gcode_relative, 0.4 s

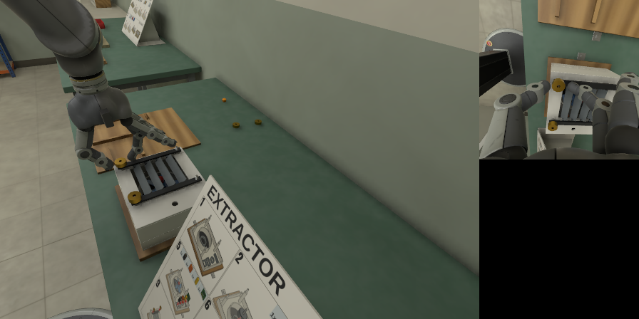R 408 141 115, 6 0 -100, 100 1 6, 32, tips 0 -29 175, 30 115 165, 0 27 178, -30 122 160. Base. Camera 344 -406 511, 48 62 -63, 81 -58 5

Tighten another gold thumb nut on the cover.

G91 G1 X-0.3 Y-0.1 Z-2.5 A0.1 B-1.7 C16.8 S32.1
